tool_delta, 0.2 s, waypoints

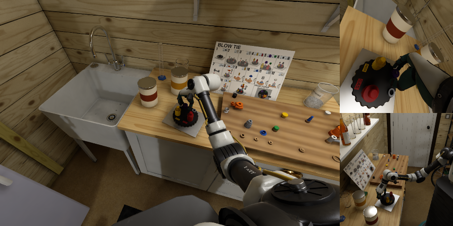R 83 579 574, 2 100 0, -71 1 70, 36, tips 15 21 124, 24 72 125, 6 72 126, -10 40 64, -21 39 58. Base. Head -21 48. Camera 1548, 0 75 67, 100 0 0

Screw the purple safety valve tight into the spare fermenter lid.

R500501499499501445499t500501500i500499500m500499499r500500501l500500501 B500500500
